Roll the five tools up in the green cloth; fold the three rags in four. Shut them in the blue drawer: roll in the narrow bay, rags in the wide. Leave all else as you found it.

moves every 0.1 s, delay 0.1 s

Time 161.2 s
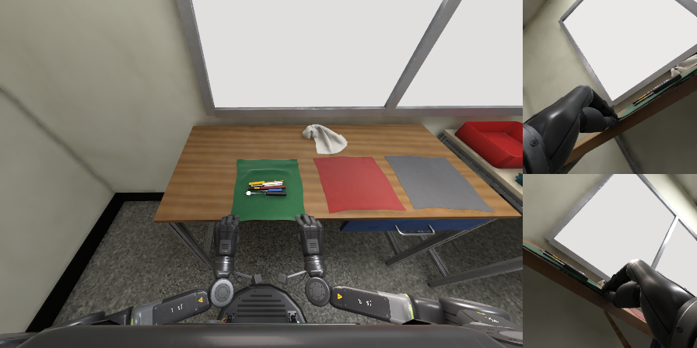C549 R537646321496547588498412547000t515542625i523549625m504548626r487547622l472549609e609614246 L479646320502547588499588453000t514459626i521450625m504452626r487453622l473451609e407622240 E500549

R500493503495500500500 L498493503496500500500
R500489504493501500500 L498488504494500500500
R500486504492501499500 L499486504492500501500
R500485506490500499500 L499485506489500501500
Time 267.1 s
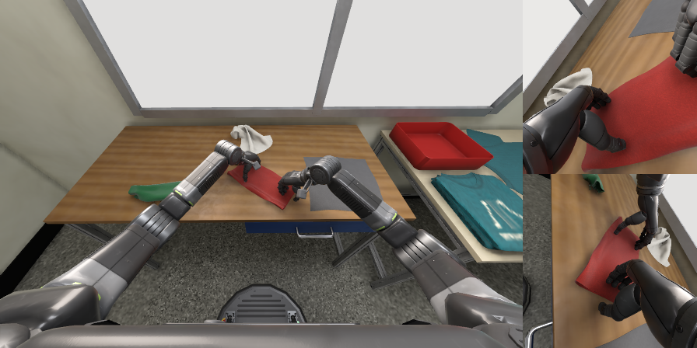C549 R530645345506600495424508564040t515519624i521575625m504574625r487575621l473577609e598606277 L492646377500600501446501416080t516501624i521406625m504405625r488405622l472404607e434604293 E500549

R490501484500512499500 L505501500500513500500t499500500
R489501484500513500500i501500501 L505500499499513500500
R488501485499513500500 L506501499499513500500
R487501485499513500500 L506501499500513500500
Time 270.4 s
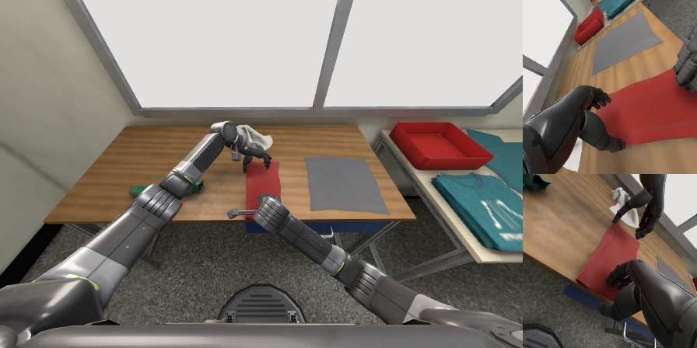C549 R505646324500600503500497600041t515519624i521575626m504575625r487575621l473577609e571625263 L494634372500600500406500465080t515500624i521406625m504406625r488405622l472404607e434595299 E500549

R500505493514500500500i500498499 L476493490500484499500
R500505493514500500500 L476493490499484500500
R500505492514500500500 L475493490499484500500
R500504492514500500500m501499500e511502487 L475493491500484500500
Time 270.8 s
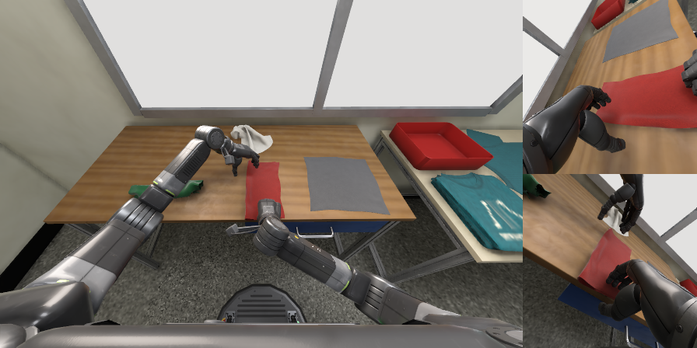C549 R505647322500597523500477597041t515519624i521574625m504576625r487575621l473577609e575627256 L484631368501600500418501443080t515500624i521406625m504406625r488405622l472404607e422600293 E500549

R500504492514500500500 L475493490500484500500
R500505493514500500500m501498500 L475493490499485500500
R500505494514500500500 L475493491499485500500
R501504494515500500500i500501500m500497500 L475493491500484501500
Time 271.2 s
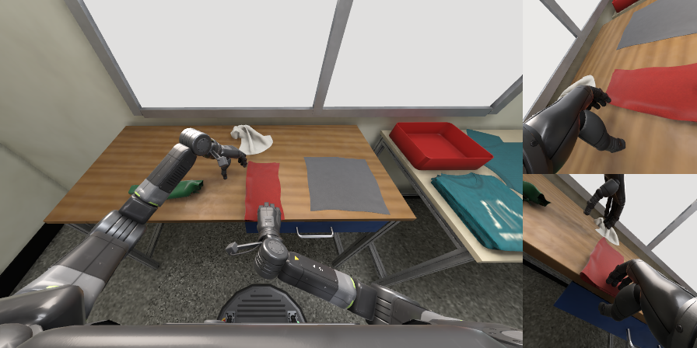C549 R505649321500591541500459591041t515519624i521574625m505576625r487575621l473577609e578627252 L474628365501600500431501428080t515500624i521406625m504406625r488405622l472404607e416602288 E500549

R501505494515500500500 L476493490500484501500
R500505494514500501500 L476493490500484500500
R500505495514500501500m499497500 L477494491499486500500
R500504495514500500500e503500496 L480494493499488500500e487498491
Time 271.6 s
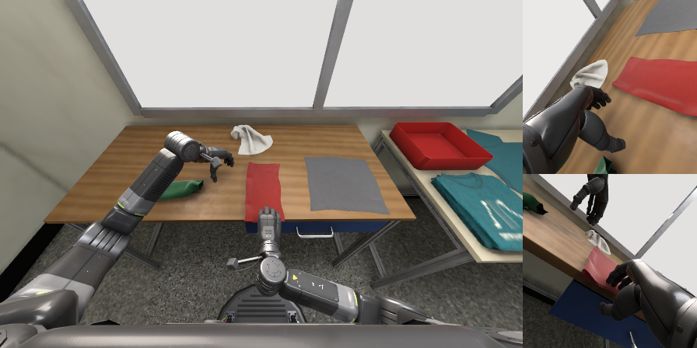C549 R505650319500579561501439579041t515519624i521575625m504575626r487575621l473577609e581628246 L462625360501600500452500412080t515500624i521406625m504406625r488405622l472404607e407603280 E500549

R500504495514500500500 L486496495499490501500e490498494
R501505496515500500500 L489497496500493501500
R501505496514499500500m500498499 L494498497500496500500
R500505496514499500500 L498498499500498500500
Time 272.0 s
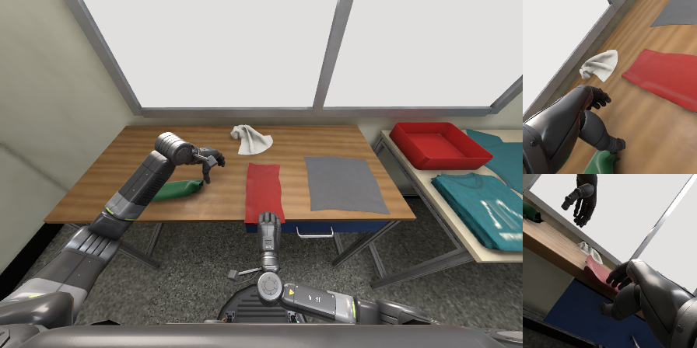C549 R505651318500564576500424564041t515519624i521575625m504575626r487575621l473577609e581628245 L457624358501600500462500407080t515500624i521406625m504406625r488405622l472404607e404603278 E500549

R500504497513500500500
R500503497511500501500
R500502498509500501500m501497499
R500502499507500500500
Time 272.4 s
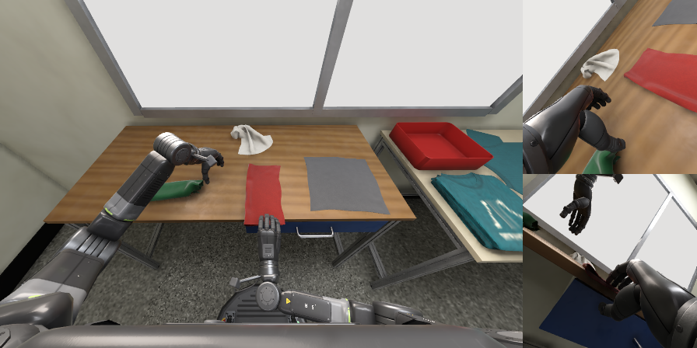C549 R504652317500550586500414550041t515519624i521575625m504575625r487575621l473577609e579629245 L457624359501600500463500407080t515500624i521406625m504406625r488405622l472404607e404603278 E500549

R500501499504500500500
hold
hold
R501500500
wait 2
L501500501
hold
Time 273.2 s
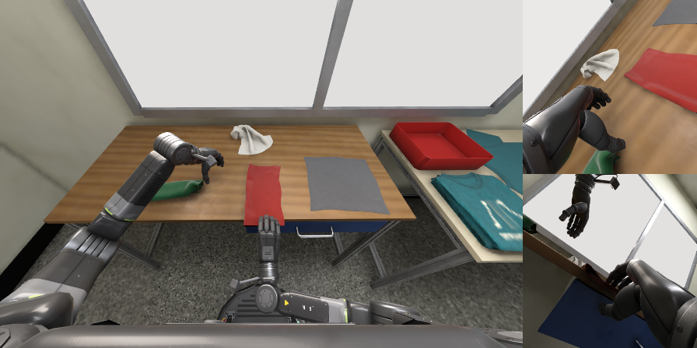C549 R504653317500547588500412547040t515519624i521575625m504574625r487575621l473577609e578629245 L457624359501600500463500407080t515500624i521406625m504406625r488405622l472404607e404603278 E500549

hold
Rm499498500
hold
R501498500t500505500i500496500m500495500r500495500l500496500 L501499500
R501495501
R501493502t500505500i500496500m500495500l500496500
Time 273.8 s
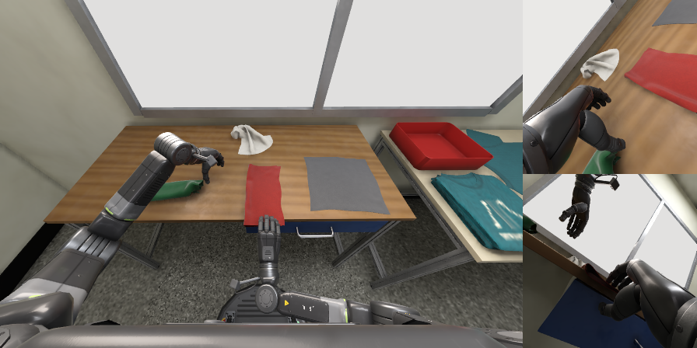C549 R504652317500547588500412547039t515520624i521574625m504574625r487574621l473576609e579629245 L457624359501600500463500407080t515500624i521406625m504406625r488405622l472404607e404603278 E500549

R501491502t500504500i500496500m500495500r500496500l500495500
R501491502501500500500t500504500i500496500m500495500r500496500
R501491502t500504500i500496500m500495500r500496500l500495500
R500491502t500504500i500496500m500495500r500496500l500495500
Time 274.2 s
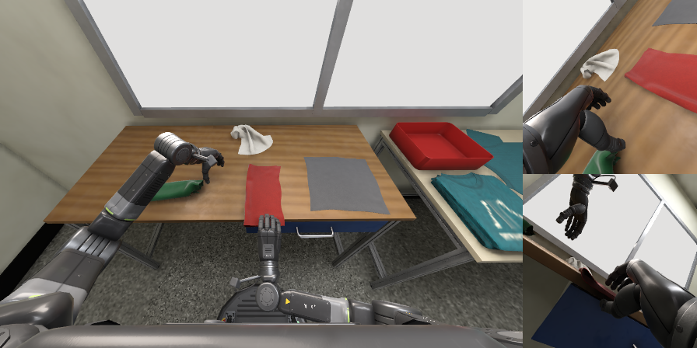C549 R505649318500547588500412547027t515526624i521569625m504567625r487568621l472570609e579629245 L457624359501600500463500407080t515500624i521406625m504406625r488405622l472404607e404603278 E500549

R500491502t500504500i500496500m500495500r500496500l500495500
R501493502t500504500i500496500m500495500r500496500l500494500
Rt500504500i500496500m500495500r500496500l500494500
R501499500t500505500i500496500m500495500r500496500l500494500
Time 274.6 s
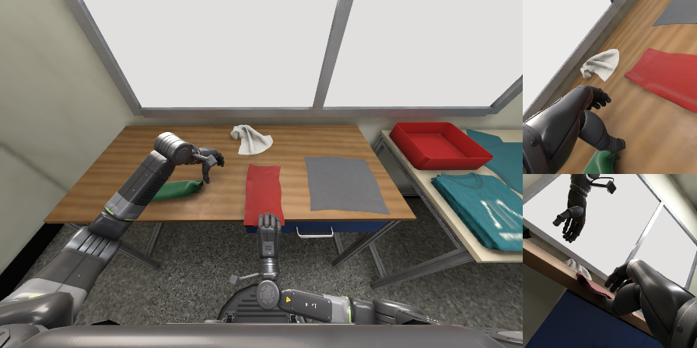C549 R504646319500547588500412547016t515531624i521564625m504561625r487563621l472564609e580628246 L457624359501600500463500407080t515500624i521406625m504406625r488405622l472404607e404603278 E500549

Rt500505500i500496500m500495500r500496500l500494500
Rt500505500i500496500m500494500r500495500l500494500
Rt499505500i500496500m500494500r500495500l501494500
Rt499505500i500496501m500494500r500495500l501494500
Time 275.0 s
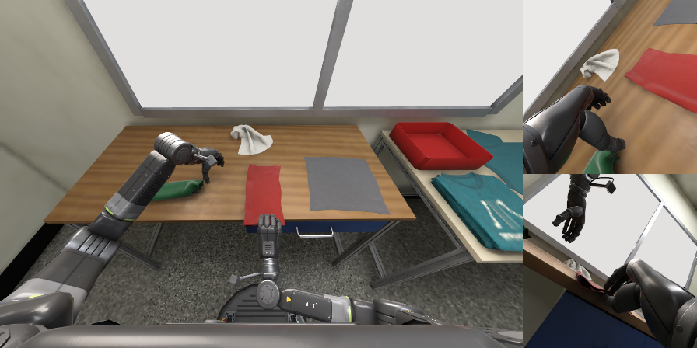C549 R505646319500547588500412547005t516536625i521559625m504554626r487558621l472556610e580628246 L457624359501600500463500407080t515500624i521406625m504406625r488405622l472404607e404603278 E500549

Rt500505500i500496501m500494500r500495500l500495500
Rt500507500i500494500m500495499r500495500
Rt500509499i500492498r500495500
Rt500506498i500492498r500496500
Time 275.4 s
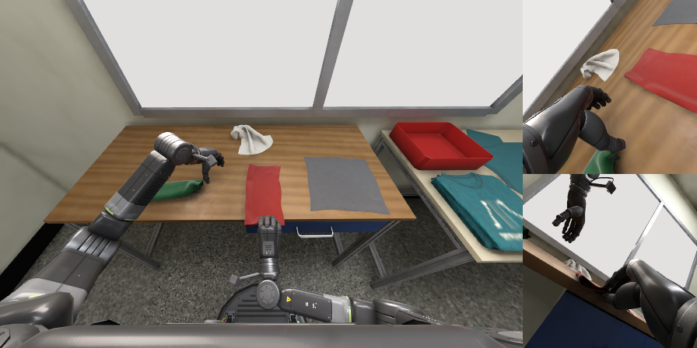C549 R505646319500547588500412547001t515537626i521555627m503550627r487551622l472549610e580628246 L457624359501600500463500407080t515500624i521406625m504406625r488405622l472404607e404603278 E500549

Rt501514495i499491497m501493497
Rt502524492i499486495m501491495
Rt503531489i498485494m501490495
hold
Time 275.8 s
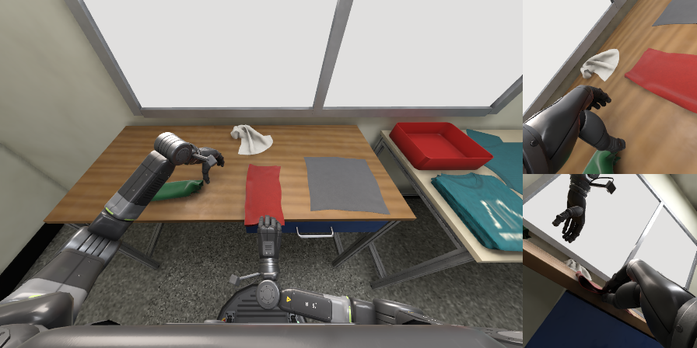C549 R505646319500547588500412547000t515537626i521552626m503551627r487548622l472549610e580628246 L457624359501600500463500407080t515500624i521406625m504406625r488405622l472404607e404603278 E500549

hold
hold
R501500500
hold
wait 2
